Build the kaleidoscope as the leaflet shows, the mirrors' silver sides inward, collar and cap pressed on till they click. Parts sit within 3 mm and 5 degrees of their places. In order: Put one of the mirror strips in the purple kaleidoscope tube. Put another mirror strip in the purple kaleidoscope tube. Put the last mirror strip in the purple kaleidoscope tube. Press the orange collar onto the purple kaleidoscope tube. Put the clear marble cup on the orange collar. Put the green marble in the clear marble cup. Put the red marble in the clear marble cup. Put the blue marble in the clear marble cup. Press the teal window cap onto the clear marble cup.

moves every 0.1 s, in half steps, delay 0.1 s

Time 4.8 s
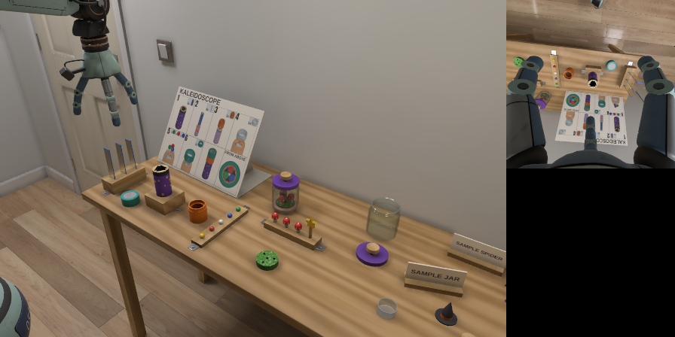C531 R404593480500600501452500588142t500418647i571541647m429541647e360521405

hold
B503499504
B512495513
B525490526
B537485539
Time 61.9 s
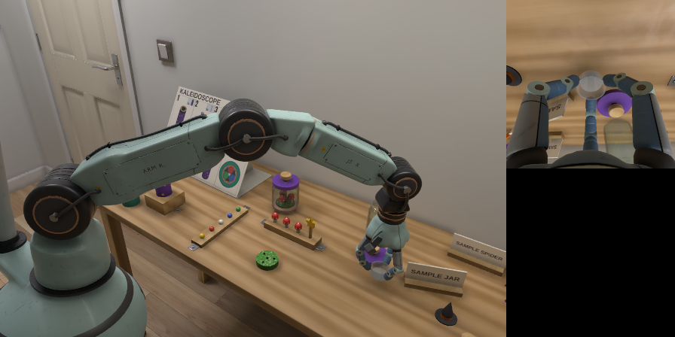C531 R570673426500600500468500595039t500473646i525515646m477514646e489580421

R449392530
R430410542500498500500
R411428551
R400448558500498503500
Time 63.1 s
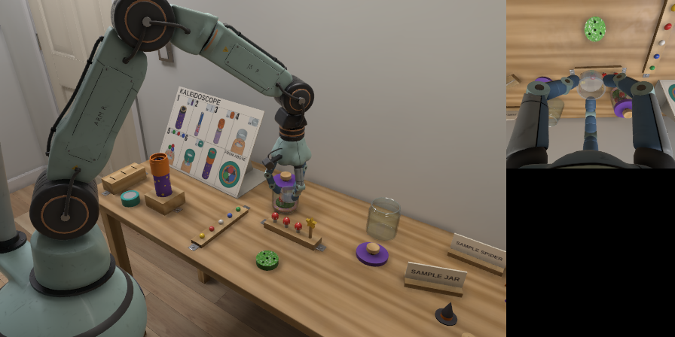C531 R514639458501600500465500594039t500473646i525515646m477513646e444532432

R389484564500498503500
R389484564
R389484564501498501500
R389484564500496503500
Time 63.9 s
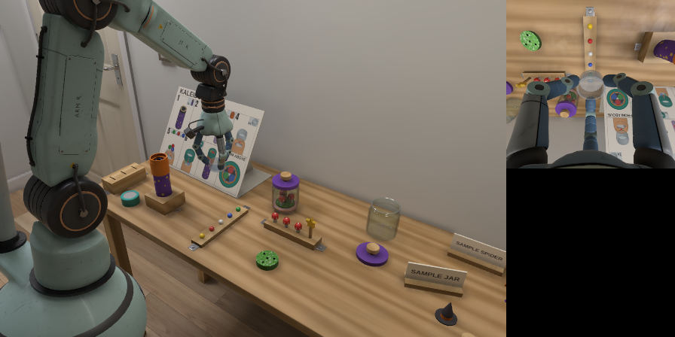C531 R466632486501600500462501593039t500473646i525515646m477513646e420522430

R390484565500498503500
R390484565
R391484564501498501500
R394494564501498501500
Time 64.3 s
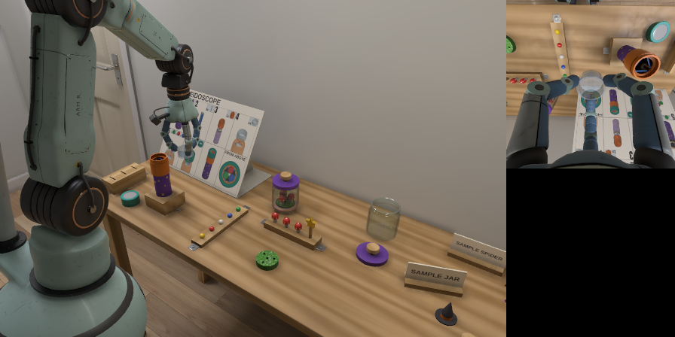C531 R442629500501600499461501592039t500473646i525515646m477513646e416522430

R404512556
R426528544
R463540523
R489536509
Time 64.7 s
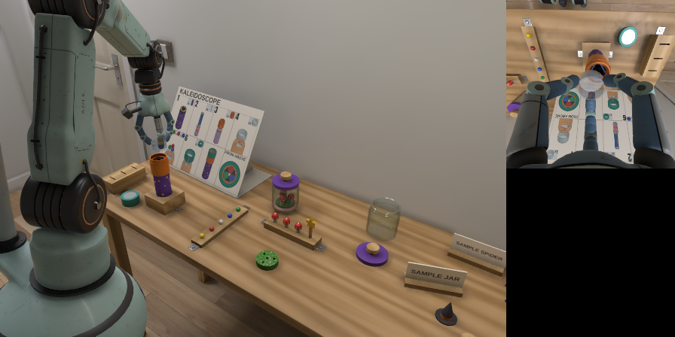C531 R422630511501600500461501592039t500473646i525515646m477513646e413524437

R499520501
hold
hold
hold
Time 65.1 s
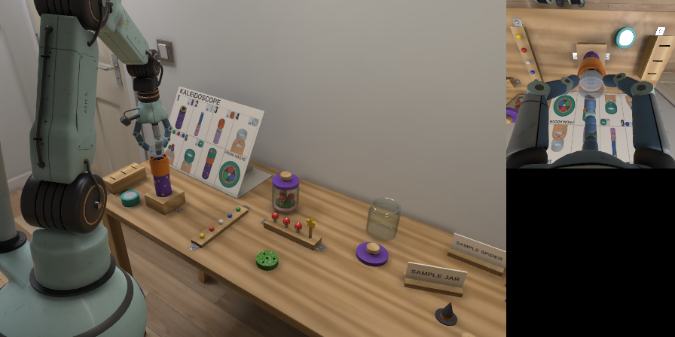C531 R421635512500600500460500592039t500473646i525515646m477513646e414525440

R501500501
hold
hold
Ri488492495m513490494
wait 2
R500502503
R500504503
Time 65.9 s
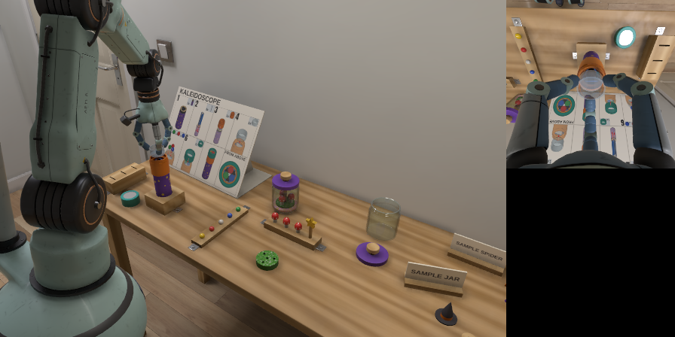C531 R421635512500600500460500592039t500472646i525515646m477513646e414525440

R501508501
R501510501
R500510500
R500512500
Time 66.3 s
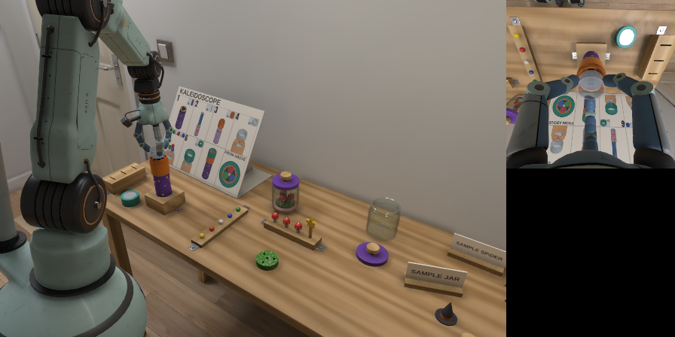C531 R421637513500600500460500592039t500472646i525515646m477513646e414525442

R500512500
R500510500
R500510500
R500510500
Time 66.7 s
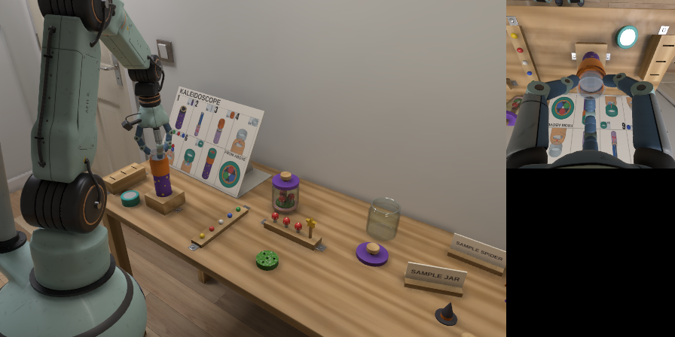C531 R421639513500600500460500592039t500472646i525515646m477513646e414526443

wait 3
Rt500508497i491494497m510493496
Rt500503499i497498499m503498499
Rt500499500i501501500m499501500
Rt500497500i503502500m497502500
Rt500495500i504502500m496502500
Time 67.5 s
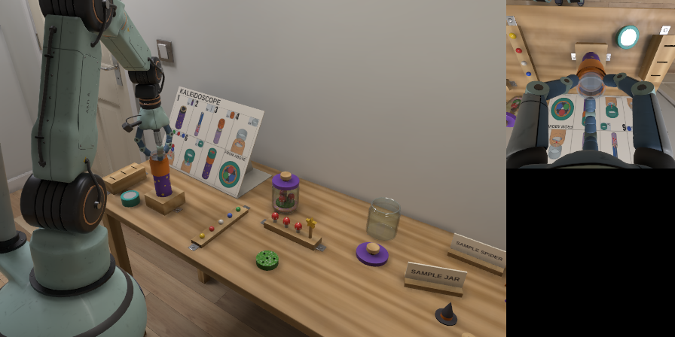C531 R421641513500600500460500592042t500471646i526515646m476514647e414526444

Rt500493500i507504500m492504500
Ri504502500m494503500
Rt500497500
Ri500500501m499501500
